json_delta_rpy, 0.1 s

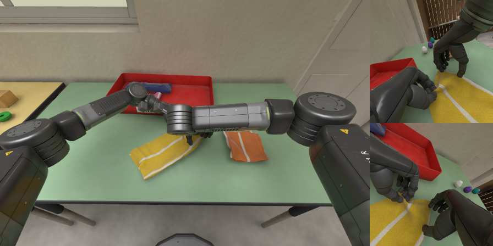R 499 -40 39, 1 0 -100, 79 -62 1, 44, tips 15 17 124, 21 76 126, 4 77 125, -13 77 122, -28 79 109. L 556 23 29, -32 -32 -89, -34 92 -21, 0, tips 16 -41 123, 20 -56 125, 4 -55 124, -13 -52 121, -27 -53 109. Base. Head 0 40. Camera 141 0 515, 68 0 -74, 0 -100 0

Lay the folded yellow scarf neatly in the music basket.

{"right": {"position": {"x": 0.9, "y": -0.4, "z": -1.9}}}
